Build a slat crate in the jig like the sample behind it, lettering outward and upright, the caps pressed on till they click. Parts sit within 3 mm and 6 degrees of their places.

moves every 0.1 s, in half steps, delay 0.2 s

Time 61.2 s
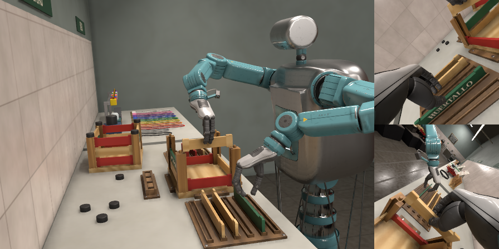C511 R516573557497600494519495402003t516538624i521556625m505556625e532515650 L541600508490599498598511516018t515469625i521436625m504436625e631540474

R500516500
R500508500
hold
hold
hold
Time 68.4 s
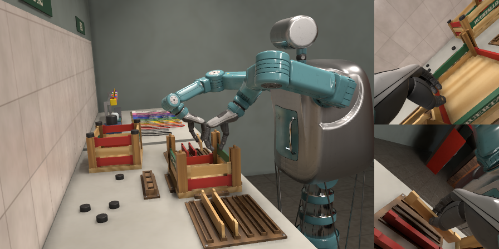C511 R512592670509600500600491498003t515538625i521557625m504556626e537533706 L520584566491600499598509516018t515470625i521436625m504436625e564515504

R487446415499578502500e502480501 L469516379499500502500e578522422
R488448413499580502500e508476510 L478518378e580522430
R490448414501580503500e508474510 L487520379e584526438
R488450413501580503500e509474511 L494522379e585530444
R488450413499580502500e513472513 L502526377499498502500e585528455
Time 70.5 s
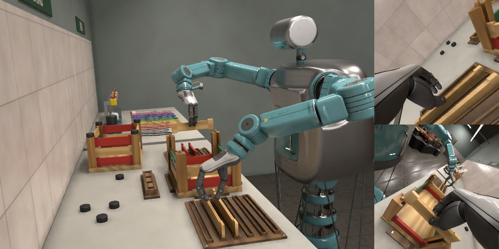C511 R505570626499600495520495402003t515538625i521557625m504556626e540519708 L515600503490599498598510516018t515470625i521436625m504436625e605532475

R500520500
R500522500
R500522500
R500516500
R500510500
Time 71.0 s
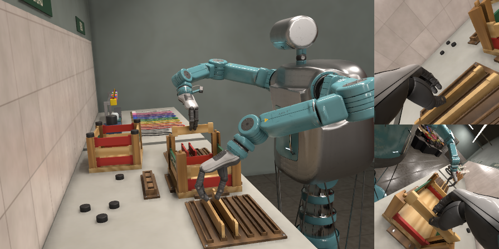C511 R505575625499600495521495402003t515538625i521557625m504556626e540522708 L515600503490599498598510516018t515470625i521436625m504436625e605532475

hold
hold
hold
R500528500 L500518500
R500558500e497516501 L500536500
R499580502 L500542500
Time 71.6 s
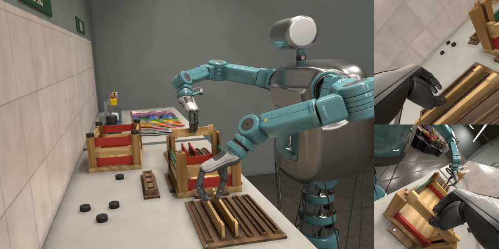C511 R505578625498600495521495402003t515538625i521557625m504556626e539523708 L515601503490599498598511516018t515470625i521436625m504436625e605533475

R500582500 L498538499t500495500i500503500m500503500
R502566501 L500528500t500493500i500505500m500505500
R500540500t499508497i500495498m500497498 L500518500i500505500m500505500
R500516500t500503499i500498499m500499499 Lt500494500i500506500m500505500
R500500500t500499500i500501500m500501500 L500502500t500494500i500506500m500505500
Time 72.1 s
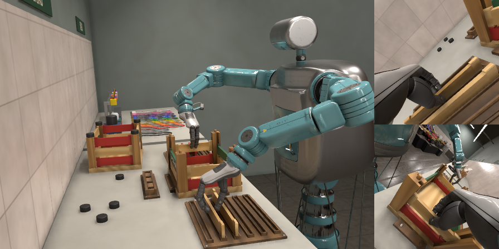C511 R505595626499600495521495402003t515538625i521557625m504556626e538531707 L515609503490599498598510516010t515465625i521440626m504440626e603535475

R500480500t500499500i500502500m500502500 Lt500499500i500506500m500506500
R499458502500502500500t500498500i500502500m500502500 Lt500495498i499503499m500501499
R496442517500516500500t500498500i500502500m500503500e519462522 L500496500t501490496i499504497m500501498
R494442534500534500500t500494500i500505500m500505500 L500488500t501486495i499505497m501501498
R489468557498554499500m500505500 L500466500m501503498
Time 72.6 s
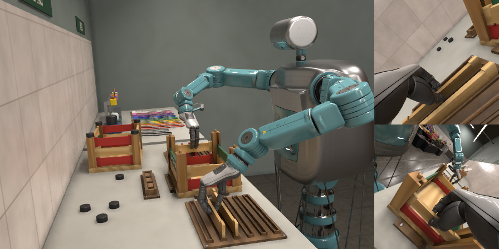C511 R505590626498600495519495402008t515536625i522559625m504559625e539527709 L515610503490599498598510516005t515463625i521444626m504443626e603535475

R485500574497572498500i500503500m500503500 L501444503i500508497m500505498
R485516581496580499500 L499420523m500505498e508470498
R486520579497582501500e565510565 L497406544
R485522581497582501500e561526557 L496412572501500498500
R482524582497582501500e555528548 L494424592
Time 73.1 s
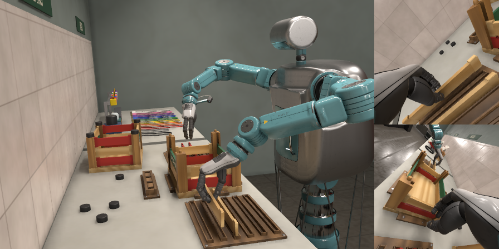C511 R501587645495600495456493410018t515530625i522563625m504563625e555524725 L514593508489599498598511516003t515461624i522443625m504443625e604530475

R480524581497582501500 L492430603
R481526579496582502500 L493432605499500497500
R483528573498574503500 L489438608
R485528562499562502500 L482444610e420444555
R490524541499544502500 L471452610501500498500e416446569
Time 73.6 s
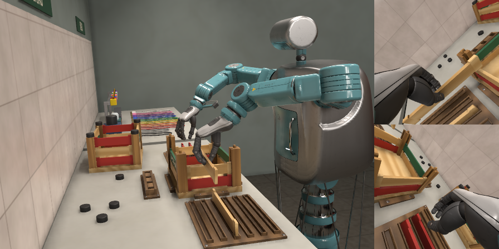C511 R497594666491600496408490462018t515530625i522563625m504563625e566531734 L513575534491600498598509516003t515461624i522443625m504443625e588519483

R493520524499526502500 L462460612e415452581
R498518511502512501500 L452474612501500498500
R499516504 L444482610
R500510500500500500500 L437494607501500498500
L434502603e434498603
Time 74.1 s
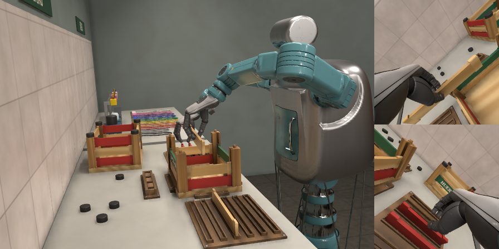C511 R496599672490599499402489484018t515530625i522563625m504563625e566533734 L502565563493600499598507517003t515461624i522443625m504443625e566509505

L439508592
L447508577
L461510551500502500500
L477510531
L490512512502500501500
